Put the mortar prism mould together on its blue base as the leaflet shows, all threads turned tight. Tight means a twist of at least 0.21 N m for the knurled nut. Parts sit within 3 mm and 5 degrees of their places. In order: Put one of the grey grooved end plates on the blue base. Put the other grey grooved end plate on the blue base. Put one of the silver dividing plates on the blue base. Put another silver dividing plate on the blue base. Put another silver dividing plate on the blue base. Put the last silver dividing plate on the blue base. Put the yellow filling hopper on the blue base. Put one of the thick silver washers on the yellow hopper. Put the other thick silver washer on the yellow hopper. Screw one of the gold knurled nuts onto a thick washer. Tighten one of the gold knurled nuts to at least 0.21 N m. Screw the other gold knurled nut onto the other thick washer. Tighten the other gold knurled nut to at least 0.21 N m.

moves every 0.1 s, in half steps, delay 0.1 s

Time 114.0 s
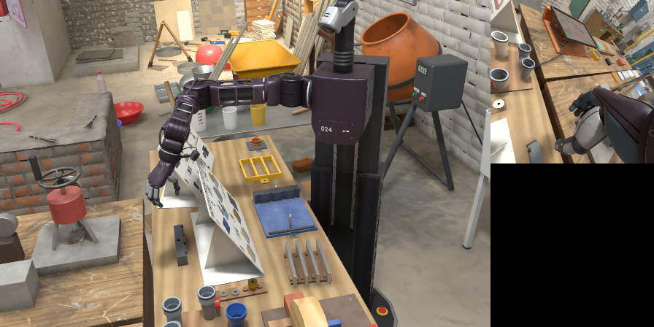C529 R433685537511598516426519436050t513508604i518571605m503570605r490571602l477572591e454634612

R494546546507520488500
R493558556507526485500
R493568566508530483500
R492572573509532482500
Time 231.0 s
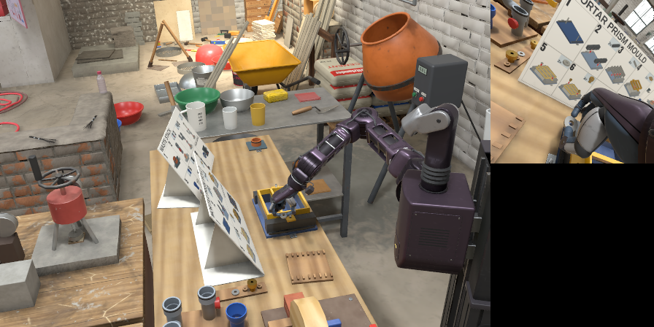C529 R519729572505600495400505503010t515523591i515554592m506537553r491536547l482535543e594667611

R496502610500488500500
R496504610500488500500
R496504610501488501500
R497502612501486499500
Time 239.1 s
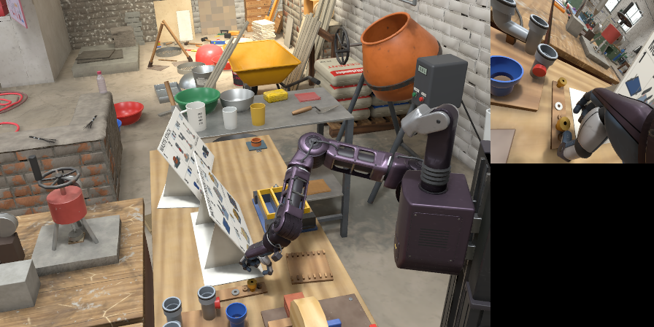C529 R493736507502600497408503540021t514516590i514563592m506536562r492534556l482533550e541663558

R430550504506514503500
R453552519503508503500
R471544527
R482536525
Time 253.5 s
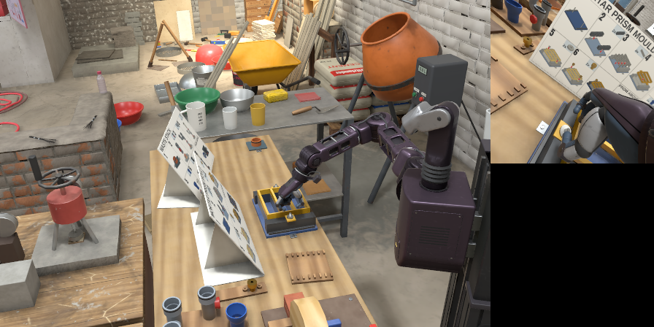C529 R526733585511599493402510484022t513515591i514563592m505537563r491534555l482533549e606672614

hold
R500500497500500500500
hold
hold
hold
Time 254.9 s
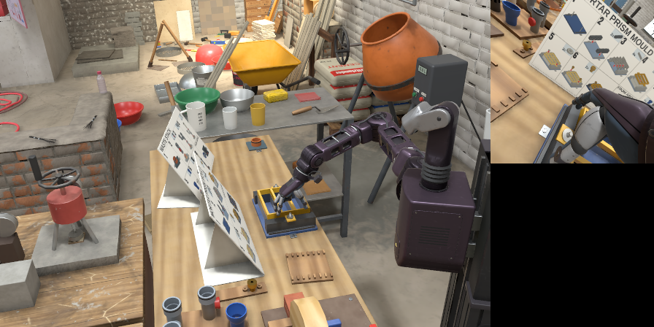C529 R527732583510599493401509486080t513490603i519589604m505588605r491534556l482533550e606672614

Rm500501500
hold
Rt500502501i500499501m500499500
R499498484500502500500t500516501i500486501m500488500
R497496465501504501500i500489501
R494496437501506501500t500510501i500490500m500489500
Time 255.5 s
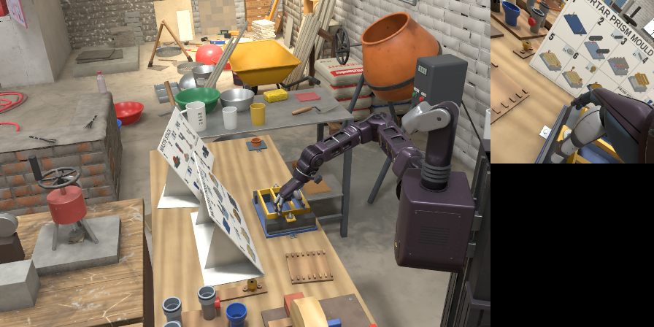C529 R527732581510599493401509487072t512497604i519580606m505582606r491534556l482533550e606672614

R491494416503508503500t500506500i500491499m500488500e449484490
R490492401503510503500t500505499i500489500m500488500
R489490391503510503500t500501498i500496500m500495500
R489492385501510501500t500506499i500496500m500496500
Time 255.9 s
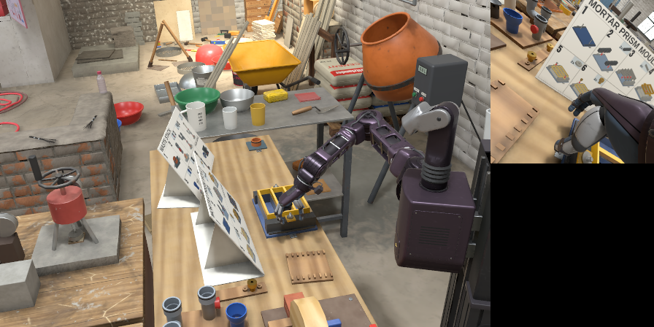C529 R525730565508600495401508493048t512508605i519568605m505568606r491534556l482533550e597669612

R489492382503512503500t500501500m500497500r500500499
R488492383503512503500t500506500i500494500m500494499r500500497l501500498e392484448
R483492385503512503500t500501500i500499500m500499500r501500500l501500501e388482432
R473492389503512503500t500507499i500497499m500498499r500500499l501500500e389478415
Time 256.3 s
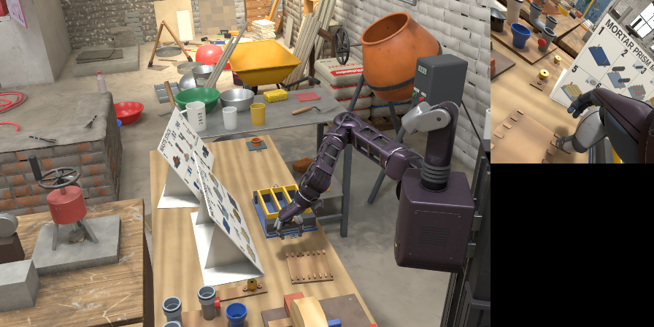C529 R522729542506600496400506501039t512512605i519564605m505563605r491534554l482533549e576667604

R463494390503512503500t500501500i500502500m500502500r500500501l500500501e394466400
R450496399501514504500e408452389
R436500407501514504500r500500501e422466389
R421502420503512503500
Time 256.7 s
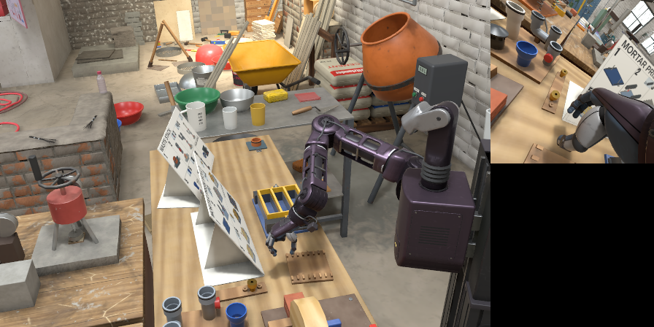C529 R514728521504600497401504510039t512513605i519565605m505565605r492534555l482533550e555660584

R411504436503510503500
R399506452503510503500
R392506463501508504500
R389510472501508504500
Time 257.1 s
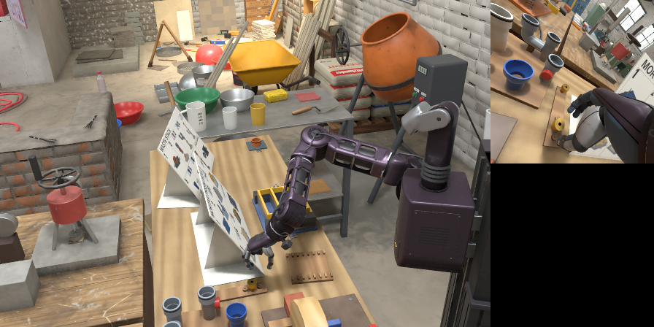C529 R495729509502600499402502518039t512513605i519566605m505565605r492534555l482533550e544661566

R389512477501508504500
R396518487501506504500
R404526496500504503500
R419530507500504503500e488564454
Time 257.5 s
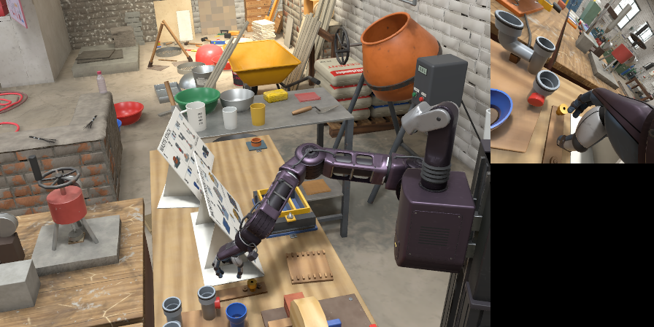C529 R473732504501600500403501522039t512513605i519566605m505565605r492534555l482533550e538668552

R434534514
R453532519e497566476
R465526518e499552482
R480518513e500538489
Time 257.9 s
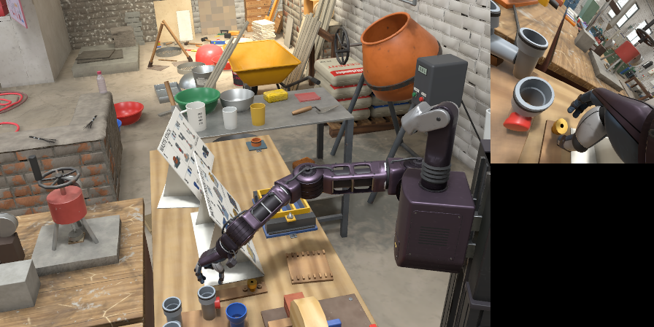C529 R461739506501600499403501524039t512513605i519566605m505565605r492534555l482533550e536680543

R490506507
R500504503501500501500
hold
hold
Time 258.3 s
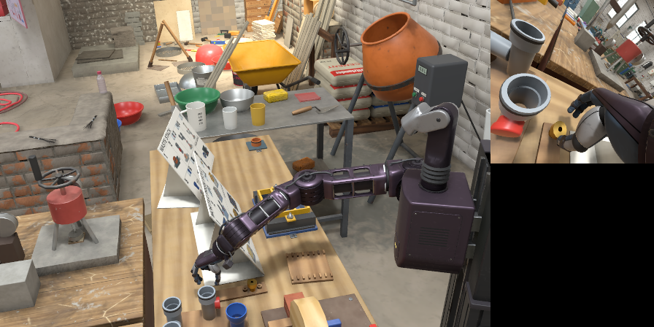C529 R459740508500600500403500524039t512513605i519566605m505565605r492534555l482533550e537685542

hold
R501500499
R501510499
R501524499e503526494
R501532499e505536493
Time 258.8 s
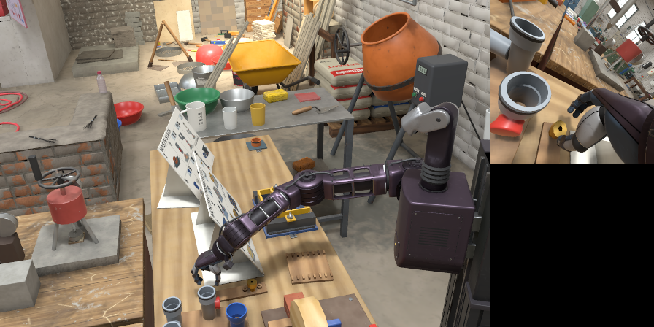C529 R459742508500600500403500524039t512513605i519566605m505565605r492534555l482533550e537685542

R501534501e505536493
R501528499e503528492
R501522499
hold
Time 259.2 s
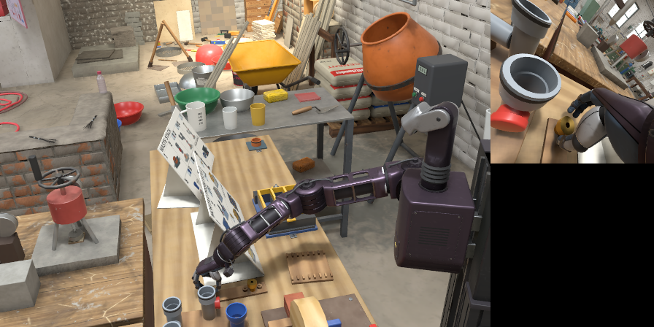C529 R459748508500600500403500524039t512513605i519566605m505565605r492534555l482533550e538692541

hold
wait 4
R501500501
hold
hold
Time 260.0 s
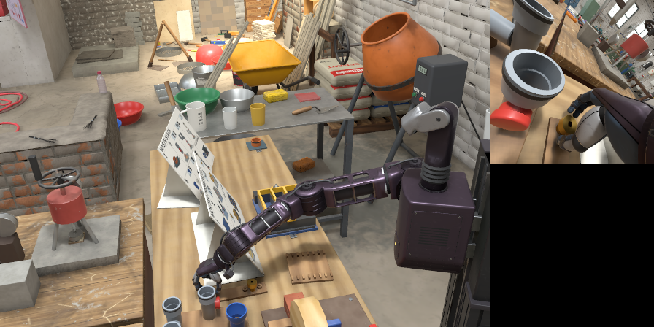C529 R459749508500600500403500524039t512513605i519566605m505565605r492534555l482533550e538693540

hold
Rt500506500i500495500m500495500
R501498499
Rt500506500i500495500m500495500
Rt500505500i500495500m500495500
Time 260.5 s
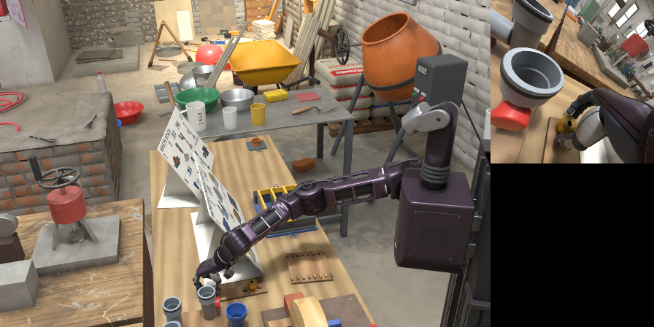C529 R459749508500600500403500524032t512517605i519562605m505562605r492534555l482533550e538693540

Rt500505500i500495500m500495500
Rt500503500i500495500m500495500
Rt500505499i500498500m500499500
Rt501515496i500494498m500496498r500500498l500500499
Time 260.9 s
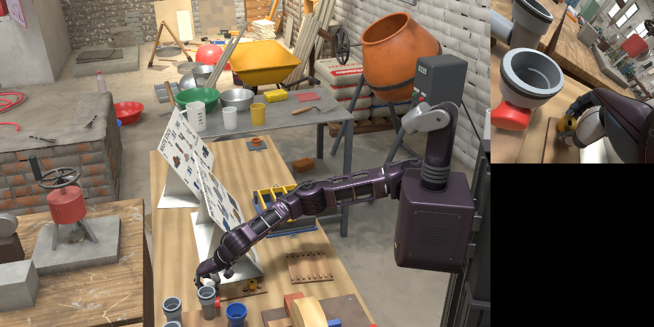C529 R459749508500600500403500524025t512519605i520558606m505557605r492534555l482533550e538693540

Rt502524492i499490497m500492496l500500498
Rt503525491i499488496m500489495r500500497l501500498
R503496497i498486496m500488495l501500498
R504480499r500500498l501500498
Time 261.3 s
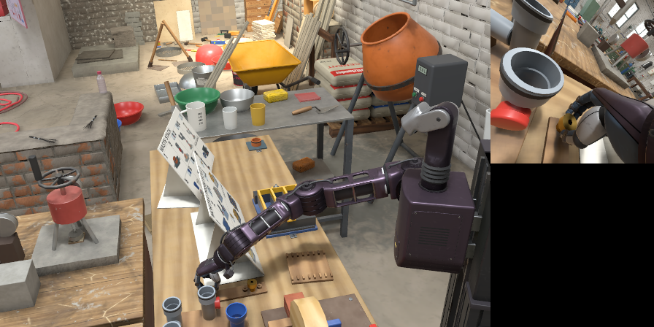C529 R459749509500600500403500524022t512522604i520558605m505557605r492534553l482533548e538693540

R509462498r500500498l500500498
R526444490r500500498l500500498
R546434482501498499500
R570428479500494500500m499489496r500500498l500501498e501452557
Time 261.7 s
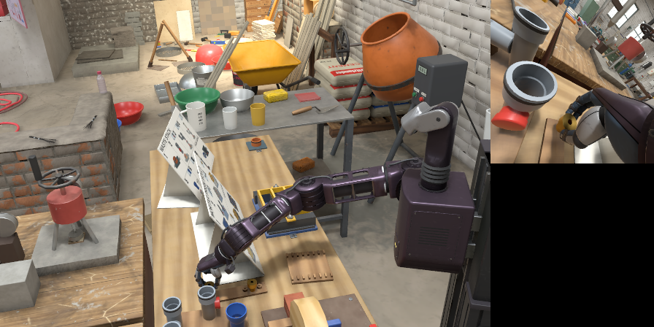C529 R462741507500600500403500524022t512522604i520557605m506557605r492533550l482533545e537688547

R588436484500488500500e509430571
R605458501500478500500e516430586
R615474516500470497500r500501499l500501499
R618484524500466497500e536446592
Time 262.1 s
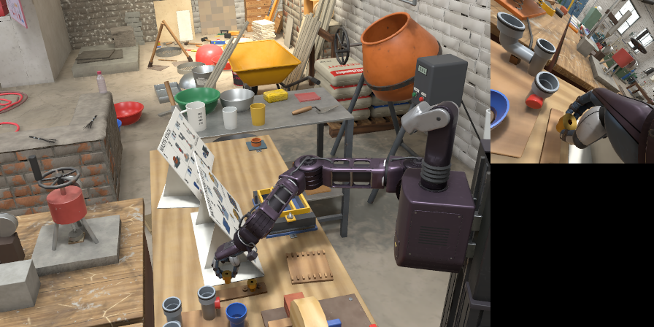C529 R477731505498600500401498516022t512523604i520558605m505557605r492533549l482534544e539678558

R616484529500464497500e542450587
R613486534500462497500
R612486541500460497500t504524492r499501499
R600488555500458497500
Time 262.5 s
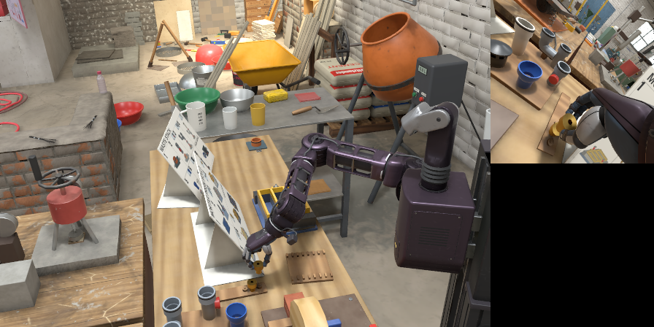C529 R499728511499600500400499491022t512523604i520558605m505557605r492534548l482535543e547670576

R585490568500458497500
R567492585499458499500
R554494597499460499500
R537498608500460497500
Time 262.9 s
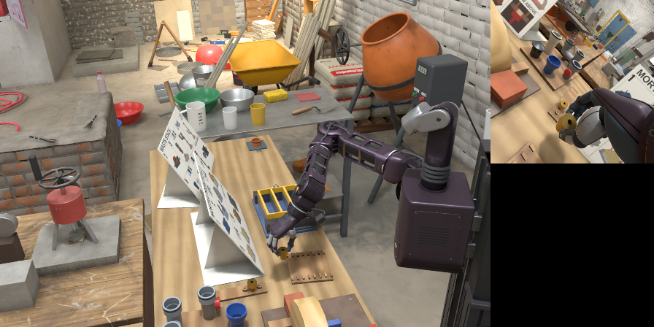C529 R517726525499600500407499464022t514522605i520558605m505556605r491535547l482535543e564669595

R524500611501462499500
R515498614500462500500
R514498615499464501500t501524491r500501499
R512500617500464500500
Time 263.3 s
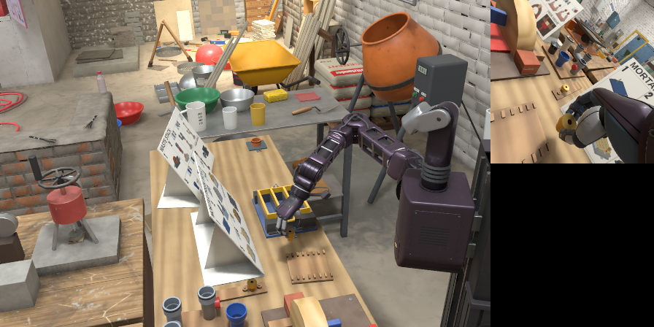C529 R523726550500600499422500438022t514522605i520558605m505556605r491535547l482535543e591670610

R513500614500464500500
R513500608500464500500
R512500598501466501500
R509504584503472500500e513504502
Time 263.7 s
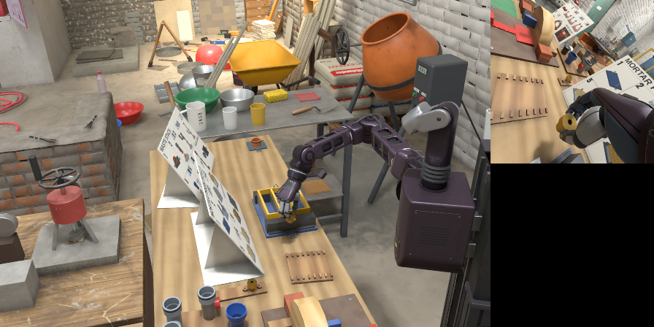C529 R525726570500600499436499423022t513522604i520558605m505556605r491536547l482535543e599673613

R504508567503480500500e503498500
R499512550500488500500
R499516534500494500500
R499510517
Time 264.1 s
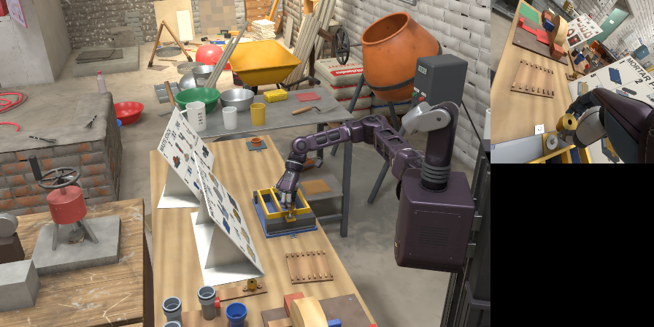C529 R526728585500600499448499415022t513522604i520558605m505556605r491536547l482535543e601674613

hold
R501498499503500500500
R500498497
hold
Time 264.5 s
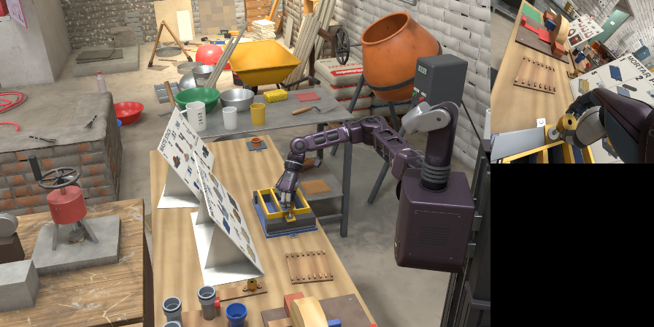C529 R526729588500600499449499414022t513522604i520558605m505556605r491536547l482535543e600675613

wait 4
R500498497
hold
hold
R500502497
R500506500
R500508503497500500500
